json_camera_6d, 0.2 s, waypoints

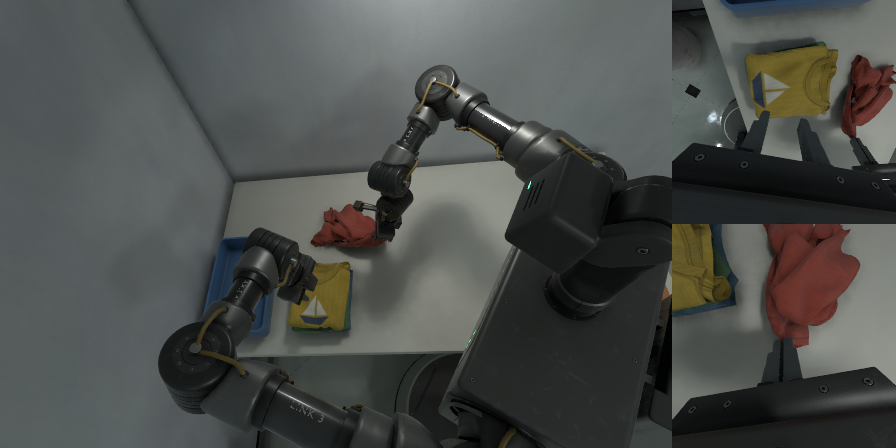R 128 30 1128, -11 42 90, 4 -90 43, 2. L -72 166 946, 20 40 89, 33 -89 33, 40. Base. Camera 1074, -14 -55 -83
{"right": {"position": [0.128, 0.030, 1.128], "rotation": [-0.993, -0.083, -0.081, 0.041, -0.903, 0.428], "gripper": 0.002}, "left": {"position": [-0.072, 0.166, 0.946], "rotation": [-0.923, -0.230, 0.309, 0.330, -0.886, 0.326], "gripper": 0.040}, "base": [0.000, 0.000, 0.000]}

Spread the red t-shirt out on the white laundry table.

{"right": {"position": [0.123, 0.003, 1.106], "rotation": [-0.986, -0.108, -0.127, 0.036, -0.882, 0.469], "gripper": 0.000}, "left": {"position": [-0.072, 0.166, 0.946], "rotation": [-0.923, -0.230, 0.309, 0.329, -0.886, 0.326], "gripper": 0.040}, "base": [0.000, 0.000, 0.000]}
